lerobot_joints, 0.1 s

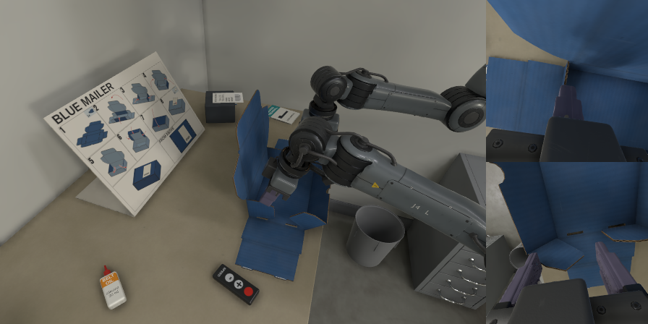R joints 18 -9 -15 85 -12 -105 -63, 507 -63 79, 0 1 -100, 100 4 0, 76. L joints 17 1 -16 88 6 -85 13, 583 157 76, 34 2 -94, 5 -100 0, 0. Torso joints 539. Base. Camera 499 599 582, 24 -71 -66, -94 -33 2
{"right_j1.pos": 18.2, "right_j2.pos": -9.2, "right_j3.pos": -15.4, "right_j4.pos": 84.9, "right_j5.pos": -12.3, "right_j6.pos": -105.1, "right_j7.pos": -63.1, "right_grip.pos": 81, "left_j1.pos": 16.8, "left_j2.pos": 1.2, "left_j3.pos": -16.1, "left_j4.pos": 88.1, "left_j5.pos": 5.9, "left_j6.pos": -84.9, "left_j7.pos": 12.7, "left_grip.pos": 0, "t1.pos": 538.7, "forward.pos": 0.0, "left.pos": 0.0, "turn_left.pos": 0.0}

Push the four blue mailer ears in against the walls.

{"right_j1.pos": 20.6, "right_j2.pos": -9.4, "right_j3.pos": -14.8, "right_j4.pos": 82.1, "right_j5.pos": -12.2, "right_j6.pos": -104.3, "right_j7.pos": -63.4, "right_grip.pos": 81, "left_j1.pos": 16.8, "left_j2.pos": 1.1, "left_j3.pos": -15.9, "left_j4.pos": 86.8, "left_j5.pos": 5.8, "left_j6.pos": -83.6, "left_j7.pos": 12.6, "left_grip.pos": 0, "t1.pos": 538.0, "forward.pos": 0.1, "left.pos": 0.0, "turn_left.pos": 0.0}
